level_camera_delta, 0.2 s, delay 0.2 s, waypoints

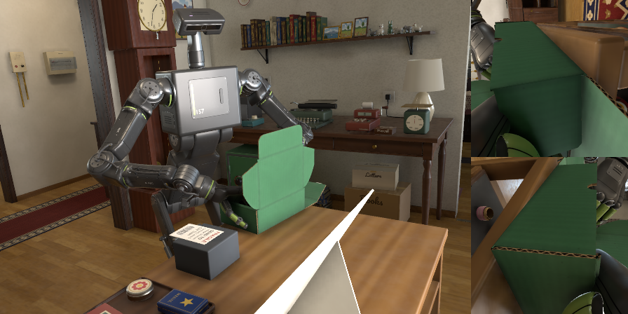R 6 465 1048, 53 68 -51, 72 -5 69, 8, tips 13 25 123, 20 47 121, 5 49 121, -12 52 120, -28 55 109. L 151 466 1196, 49 62 -62, 78 2 63, 0, tips 15 -38 123, 21 -50 125, 5 -50 124, -13 -48 121, -28 -48 109. Base. Camera 490, -2 25 97, 100 7 0

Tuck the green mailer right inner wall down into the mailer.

R500515501498498496502t498495500i500495498m500498499r500500500l500500500 L501508502500501500501t504471486i497521488m500505498r501503498l500501499 B500500500
